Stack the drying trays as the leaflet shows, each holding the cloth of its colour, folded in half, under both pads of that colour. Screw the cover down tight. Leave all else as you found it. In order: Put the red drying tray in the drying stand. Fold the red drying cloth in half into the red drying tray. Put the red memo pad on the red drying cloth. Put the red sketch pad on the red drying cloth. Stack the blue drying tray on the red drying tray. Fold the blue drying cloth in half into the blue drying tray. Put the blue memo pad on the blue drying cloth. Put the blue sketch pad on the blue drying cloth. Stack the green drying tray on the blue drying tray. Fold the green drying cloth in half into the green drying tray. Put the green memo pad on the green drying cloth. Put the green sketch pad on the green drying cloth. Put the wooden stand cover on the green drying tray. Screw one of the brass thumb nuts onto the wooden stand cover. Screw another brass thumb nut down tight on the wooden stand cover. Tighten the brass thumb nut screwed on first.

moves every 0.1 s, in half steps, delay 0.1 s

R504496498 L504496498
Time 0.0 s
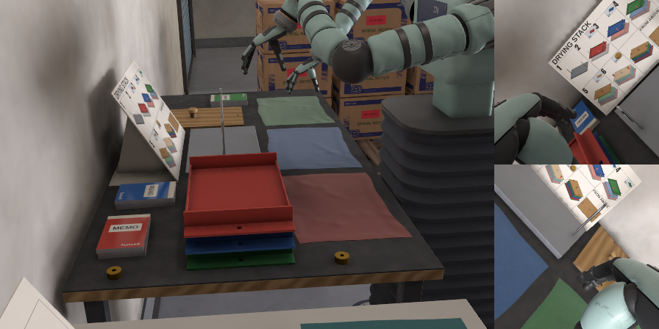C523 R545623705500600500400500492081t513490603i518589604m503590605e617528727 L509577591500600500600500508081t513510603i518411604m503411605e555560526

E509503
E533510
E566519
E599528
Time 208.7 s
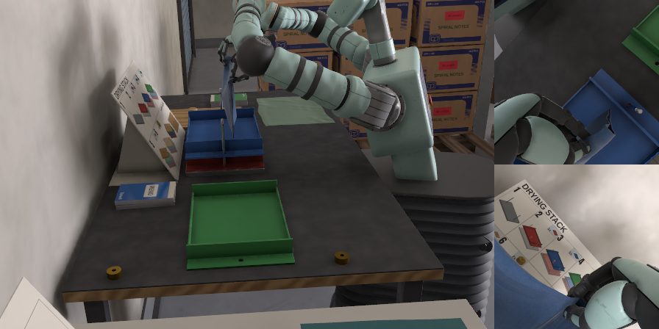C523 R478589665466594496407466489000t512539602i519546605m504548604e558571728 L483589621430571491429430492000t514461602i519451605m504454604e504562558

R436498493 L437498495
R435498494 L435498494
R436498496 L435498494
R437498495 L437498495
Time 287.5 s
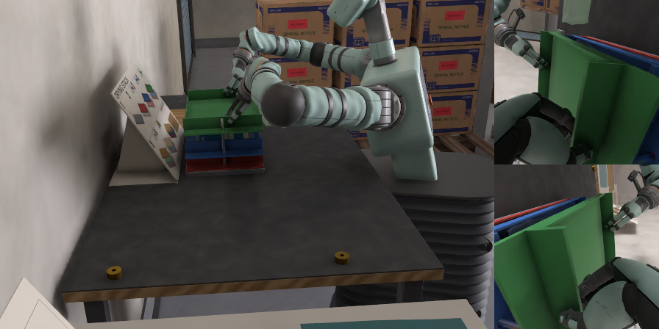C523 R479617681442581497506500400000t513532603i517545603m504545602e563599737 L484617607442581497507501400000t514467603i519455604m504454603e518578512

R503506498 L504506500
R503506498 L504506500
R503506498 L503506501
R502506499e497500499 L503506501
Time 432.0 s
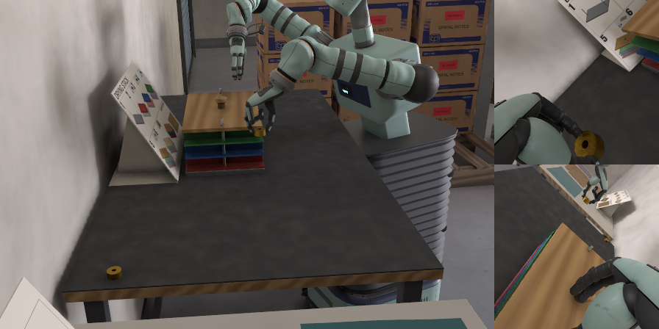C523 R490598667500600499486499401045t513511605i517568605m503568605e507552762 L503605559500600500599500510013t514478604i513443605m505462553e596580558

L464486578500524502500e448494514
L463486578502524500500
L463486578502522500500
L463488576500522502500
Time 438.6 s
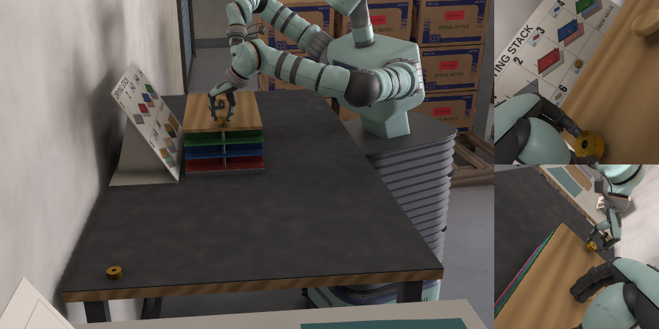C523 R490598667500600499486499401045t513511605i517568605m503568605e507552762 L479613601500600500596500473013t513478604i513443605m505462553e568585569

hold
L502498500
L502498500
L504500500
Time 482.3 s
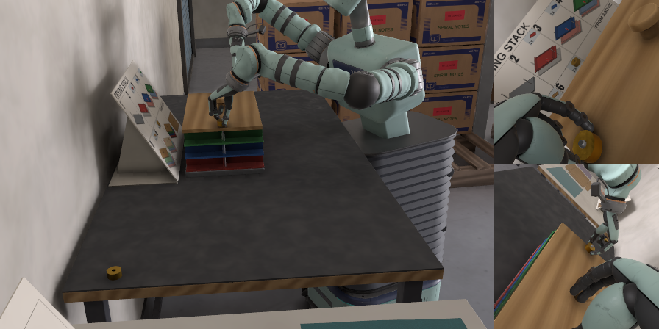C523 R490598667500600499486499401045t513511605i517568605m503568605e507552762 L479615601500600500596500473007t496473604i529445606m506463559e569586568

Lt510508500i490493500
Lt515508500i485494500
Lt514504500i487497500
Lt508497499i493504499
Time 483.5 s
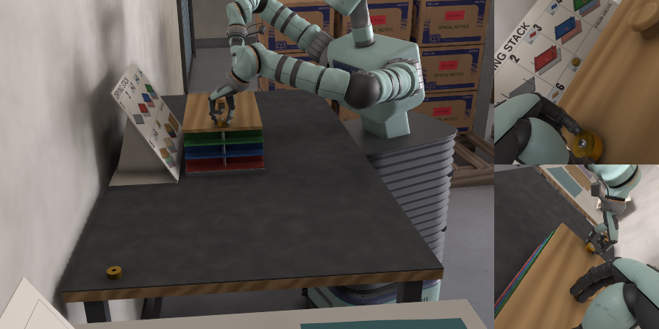C523 R490598667500600499486499401045t513511605i517568605m503568605e507552762 L479615601500600500596500473010t507475604i517442606m506463559e569586568

Lt501482497i502518495
Lt502482497i501519495
Lt504483497
Lt497499500i503504499
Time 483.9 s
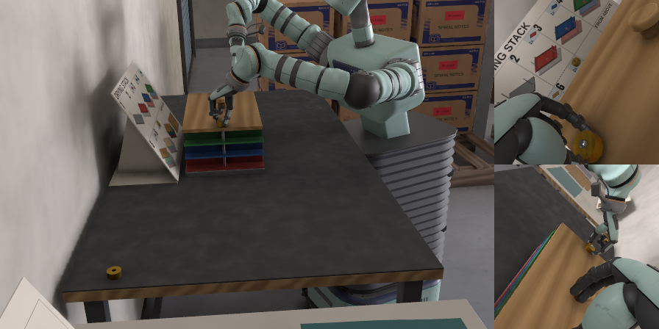C523 R490598667500600499486499401045t513511605i517568605m503568605e507552762 L479615601500600500596500473004t500470604i525446606m506463559e569586568

Lt496503500i503501499
Lt496504500i503500499
Lt500505500i499498499
Lt507508500i493494500
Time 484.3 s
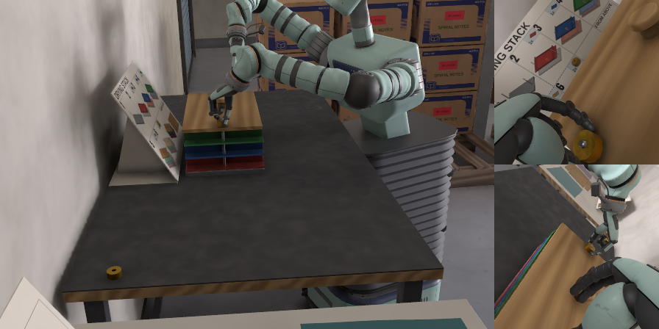C523 R490598667500600499486499401045t513511605i517568605m503568605e507552762 L479615601500600500596500473008t496474604i529445605m506463559e569586568

Lt513508500i486493500
Lt515506500i485495500
Lt511501500i491501500
Lt506492499i497509499
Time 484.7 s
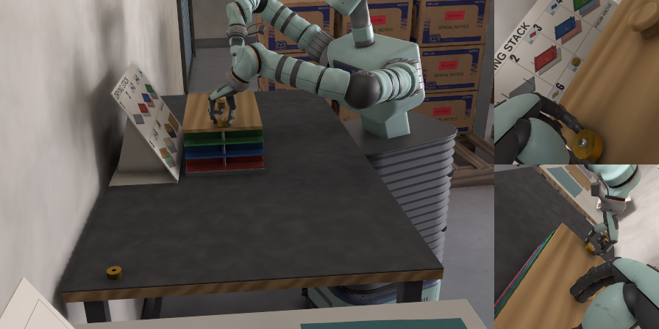C523 R490598667500600499486499401045t513511605i517568605m503568605e507552762 L479615601500600500596500473018t512481604i513438605m506463559e569586568

Lt502485497i501516497
Lt501483496i502517496
Lt497485496
Lt497485496i503516496
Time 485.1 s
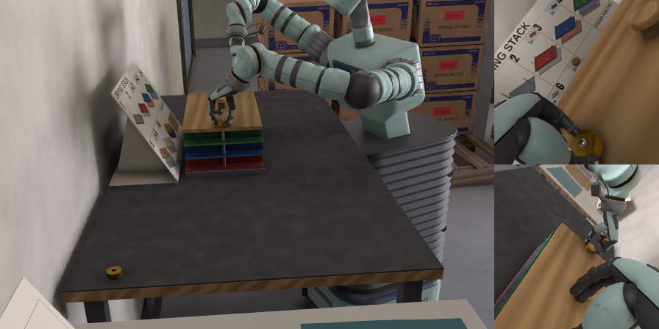C523 R490598667500600499486499401045t513511605i517568605m503568605e507552762 L479615601500600500596500473012t512477604i512442605m506463559e569586568

Lt497484496
Lt498483496i505517495
Lt498482496
Lt499481496i503518495
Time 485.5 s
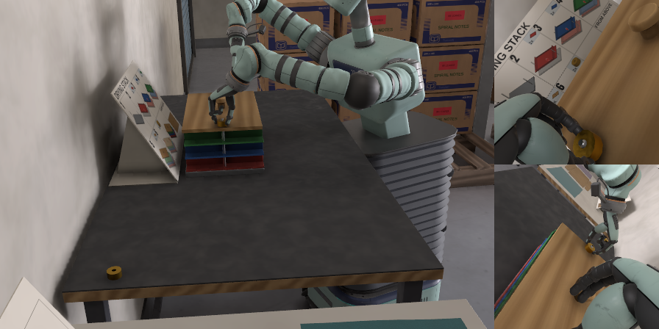C523 R490598667500600499486499401045t513511605i517568605m503568605e507552762 L479615601500600500596500473010t506475604i518443606m506463559e569586568

Li501518495
Lt503483497i499519495
hold
Lt497501501i504502500
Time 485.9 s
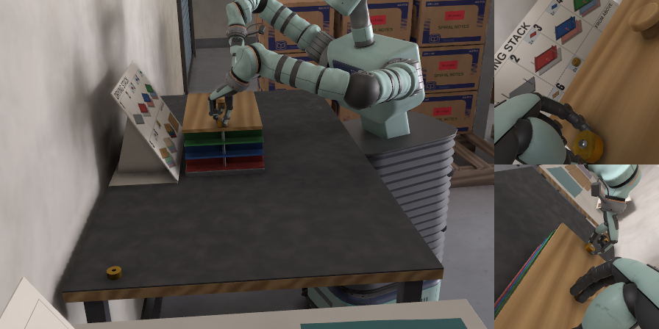C523 R490598667500600499486499401045t513511605i517568605m503568605e507552762 L479615601500600500596500473003t500470604i524446606m506463559e569586568

L504498500t495504500i505500499
Lt497506501i503498499
Lt503508500i496495499
Lt512509500i489493500
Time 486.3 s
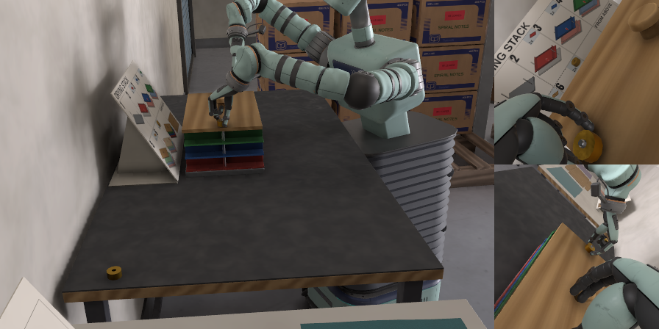C523 R490598667500600499486499401045t513511605i517568605m503568605e507552762 L479615601500600500596500473009t497475604i527443605m506463559e569586568

Lt516507500i485494500
Lt513503499i488498500
Lt507496499i494506499
Lt503487498i500514498
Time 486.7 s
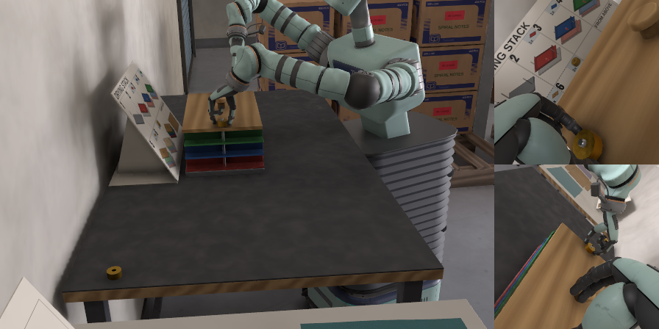C523 R490598667500600499486499401045t513511605i517568605m503568605e507552762 L479615601500600500596500473016t513480604i512440605m506463559e569586568

Lt501483496i502517496
Lt498484496i503516496
Lt498485496
Lt498485496i504516496
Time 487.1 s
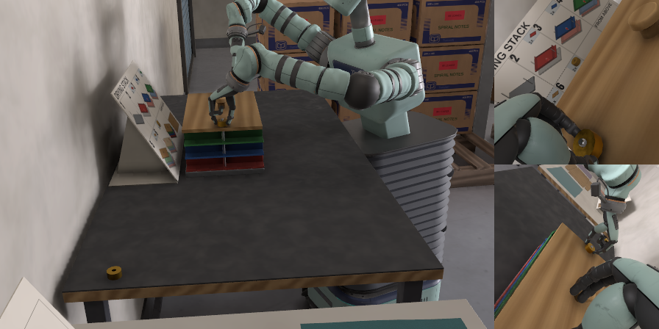C523 R490598667500600499486499401045t513511605i517568605m503568605e507552762 L479615601500600500596500473012t511477604i513442605m506463559e569586568

Lt498484496i504516495
Lt499483496i504517495
Lt500482496
Lt501482497i501518495
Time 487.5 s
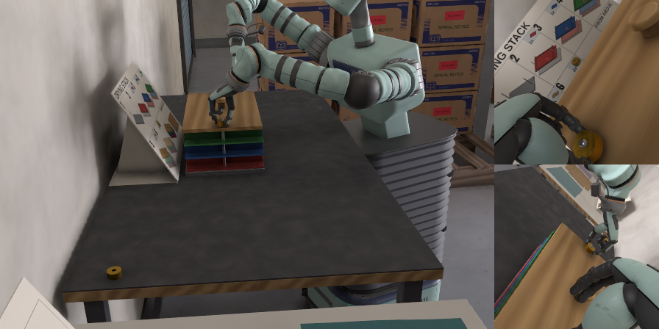C523 R490598667500600499486499401045t513511605i517568605m503568605e507552762 L479615601500600500596500473009t504474604i519443606m506463559e569586568

Lt503482497i500518495
Lt504483497i499518495
Lt497500500i504504499
Lt495504500i504501499
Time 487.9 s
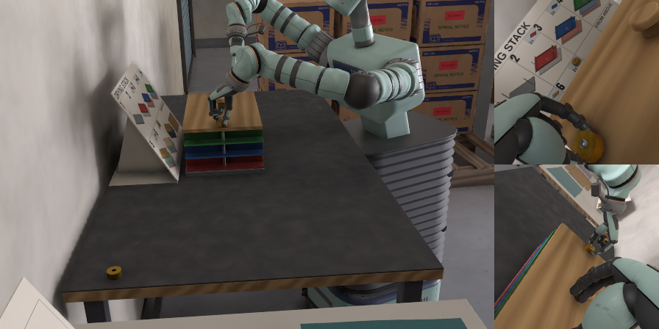C523 R490598667500600499486499401045t513511605i517568605m503568605e507552762 L479615601500600500596500473003t499470603i526446606m506463559e569586568

Li503499500
Lt501506501i498496500
Lt508508501i491493500
Lt515508501i486493500
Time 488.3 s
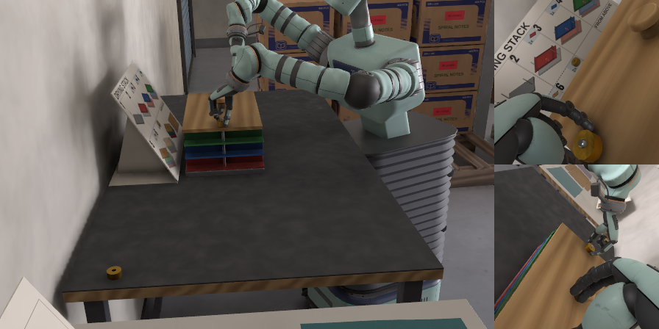C523 R490598667500600499486499401045t513511605i517568605m503568605e507552762 L479615601500600500596500473012t499476604i525442605m506463559e569586568

Lt515506500i486496500
Lt510499499i492502500
Lt504490497i498511498
Lt502483496i502517496
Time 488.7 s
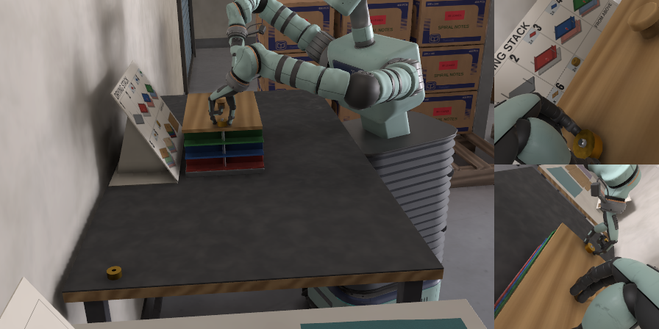C523 R490598667500600499486499401045t513511605i517568605m503568605e507552762 L479615601500600500596499473015t513479604i512441605m506463559e569586568

Lt498484496i503517496
hold
Lt498484496
Lt498484496i503516495
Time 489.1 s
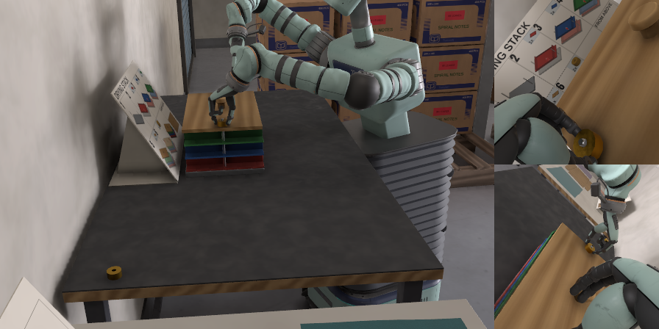C523 R490598667500600499486499401045t513511605i517568605m503568605e507552762 L479615601500600500596500473012t510477604i513443606m506463559e569586568

Lt499483496i504516495
Lt499482496i504517495
Lt501482497i503518495
Lt502482497
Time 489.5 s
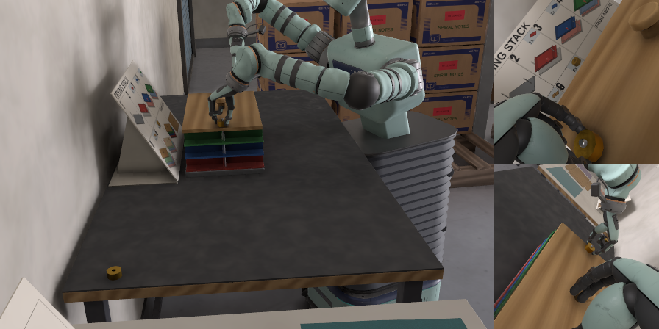C523 R490598667500600499486499401045t513511605i517568605m503568605e507552762 L479615601500600500596500473007t503473604i521444606m506463559e569586568

Lt504483497i498518494
Lt497500500i502504499
Lt497503501i504502500
Lt496506501i505500500
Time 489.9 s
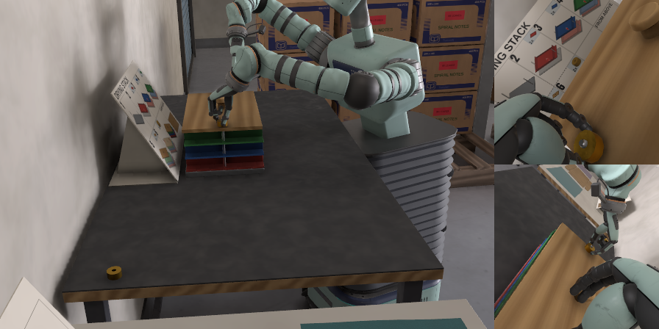C523 R490598667500600499486499401045t513511605i517568605m503568605e507552762 L479615601500600500596500473004t498470604i526445606m506463559e569586568

Lt499506500i501498499
Lt505507500i494495499
Lt512508500i487493500
Lt516507500i485494500
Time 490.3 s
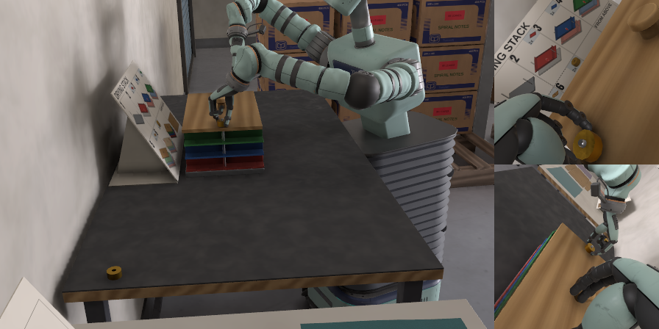C523 R490598667500600499486499401045t513511605i517568605m503568605e507552762 L479615601500600500596500473014t502478604i522440605m506463559e569586568

Lt512502500i490499500
Lt507494499i496507499
Lt502485497i500515497
Lt501482496i502517496
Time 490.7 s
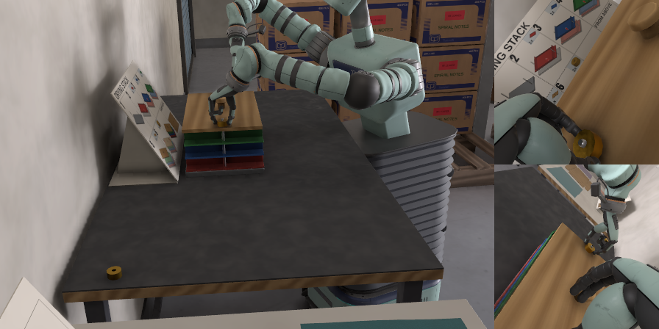C523 R490598667500600499486499401045t513511605i517568605m503568605e507552762 L479615601500600500596500473014t513478604i512442605m506463559e569586568

Lt498484496i503516496
Lt498485496
Lt497484495i503516495
Lt498483495i504517495
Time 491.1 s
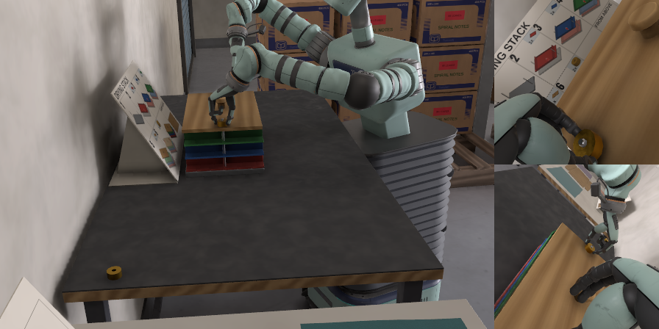C523 R490598667500600499486499401045t513511605i517568605m503568605e507552762 L479615601500600500596500473011t509477604i513443605m506463559e569586568

Lt499483496i504517495
Lt500482496i504517495
Lt501482497i502518495
Lt503482497i500518495
